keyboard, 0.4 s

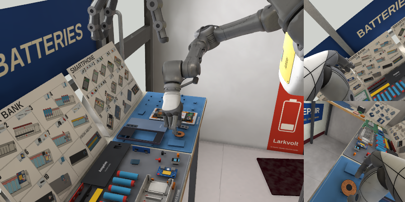R 95 577 949, 16 98 -6, -30 -1 -95, 27, tips 15 21 122, 17 80 124, 7 47 80, -11 44 72. L -38 118 542, 0 100 0, 96 0 -27, 104, tips 9 10 133, 25 -112 135, 6 -113 135, -11 -113 131. Base. Camera 1464, 0 43 90, 100 1 0

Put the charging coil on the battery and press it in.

R> d5 f11 s3
